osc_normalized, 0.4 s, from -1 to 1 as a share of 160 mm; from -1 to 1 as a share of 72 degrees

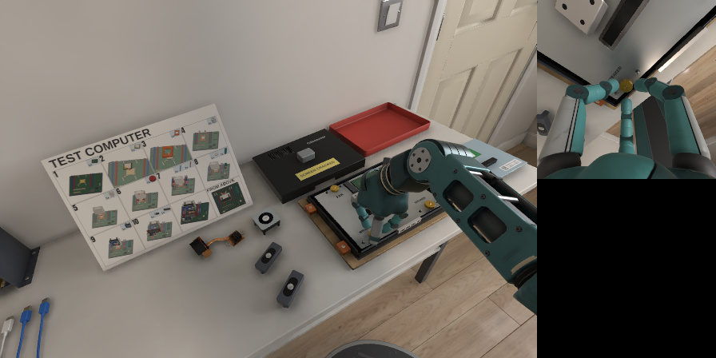R 279 152 55, -1 -1 -100, -52 -85 1, 28, tips 0 -22 153, 19 11 153, -20 11 152. Base. Camera -114 183 559, 65 36 -67, 37 -92 -13

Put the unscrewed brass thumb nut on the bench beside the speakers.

[0.001, 0.003, -0.080, 0.002, -0.003, -0.101, 0.63, 0.000, 0.000, 0.000, 0.000, 0.000, 0.000, 0.000, 0.000, 0.000, 0.000, 0.000, 0.000]
